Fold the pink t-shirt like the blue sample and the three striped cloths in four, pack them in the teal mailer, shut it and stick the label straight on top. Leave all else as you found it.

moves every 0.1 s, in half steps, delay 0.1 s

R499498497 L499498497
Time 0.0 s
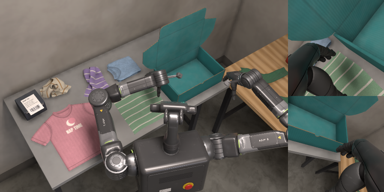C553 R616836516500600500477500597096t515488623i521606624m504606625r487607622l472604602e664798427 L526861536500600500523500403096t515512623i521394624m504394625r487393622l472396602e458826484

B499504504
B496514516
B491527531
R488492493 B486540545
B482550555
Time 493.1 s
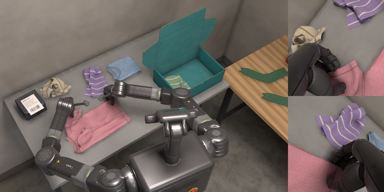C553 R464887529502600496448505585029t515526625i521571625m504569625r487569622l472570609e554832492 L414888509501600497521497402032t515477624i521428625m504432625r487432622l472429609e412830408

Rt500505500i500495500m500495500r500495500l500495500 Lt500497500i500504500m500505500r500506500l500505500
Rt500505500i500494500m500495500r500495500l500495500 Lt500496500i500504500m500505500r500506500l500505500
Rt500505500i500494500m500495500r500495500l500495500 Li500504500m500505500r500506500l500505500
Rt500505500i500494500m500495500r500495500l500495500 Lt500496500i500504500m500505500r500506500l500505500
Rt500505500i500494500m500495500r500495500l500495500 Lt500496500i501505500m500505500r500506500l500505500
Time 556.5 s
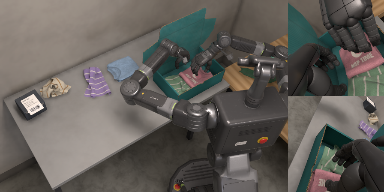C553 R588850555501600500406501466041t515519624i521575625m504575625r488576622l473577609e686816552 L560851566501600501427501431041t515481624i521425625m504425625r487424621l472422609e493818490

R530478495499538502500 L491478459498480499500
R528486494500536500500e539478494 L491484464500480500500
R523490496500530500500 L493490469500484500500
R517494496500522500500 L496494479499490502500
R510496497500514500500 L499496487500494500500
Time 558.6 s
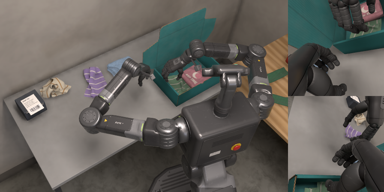C553 R533847531500600500402500479041t515519624i521575625m504575625r488576622l473577609e632812547 L495847525500600500458500409041t515481624i521425625m504425625r487424621l472422609e443816439

B493563539
B493561538
B494558536
B494554534
B495549530
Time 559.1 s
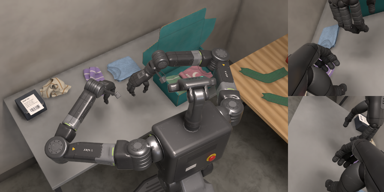C553 R493847507500600500406500466041t515519624i521575625m504575625r488576622l473577609e589812537 L456847496500600501471501404041t515481624i521425625m504425625r487424621l472422609e417816404

B496543527
R504498500 B497535522
B497526516
B498518511
B499509506
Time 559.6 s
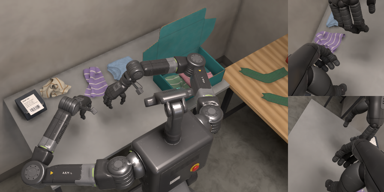C553 R473847492500600501409500459041t515519624i521575625m504575625r488576622l473577609e567812529 L437847479500600501478501402041t515481624i521425625m504425625r487424621l472422609e405816385

hold
hold
R504498502500502500500t500497500i500503500m500503500r500502499l500503500 L505498504t500498500r500501500l500501500
R504498500500506500500r500503499 L501500507t500499500i500501500m500501500
R507498503500512500500t500497500m500503500 L502500516
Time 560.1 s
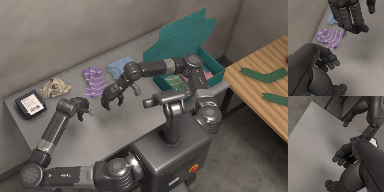C553 R473847492500600500408500460045t515517624i521577625m504577625r488578621l473580609e566811529 L437847479500600500478500402040t515480624i521425625m504425625r487425621l472423609e405816384

R513500510500516500500l500501500 L506502528500498500500
R520502519500524500500 L509504542
R525504528500530500500 L510508554499498502500
R528506533499534502500 L507512561499498502500
R528506537499534502500 L504514564
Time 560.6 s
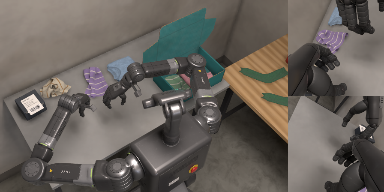C553 R476847496500600500403500477047t515516624i521578625m504578625r488579621l473580609e573811530 L438848488500600500479500402039t515480624i521426625m504426625r487425621l472423609e406818395

R531508541500536500500 L501516567500496500500
R531510545500536500500 L498518568
R532514550500536500500 L495520571502496501500
R532516554500536500500 L490524572
R530518558501534498500 L488526571502496501500
